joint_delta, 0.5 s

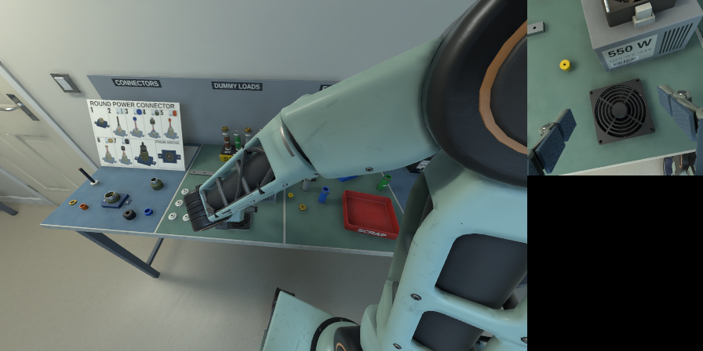R joints -26 17 54 132 -72 44 -65, 265 381 85, 52 18 -84, 33 -94 0, 108. Torso joints 303. Camera -6 166 590, 64 27 -72, 38 -92 0

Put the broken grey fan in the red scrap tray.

R702390592414744470160503
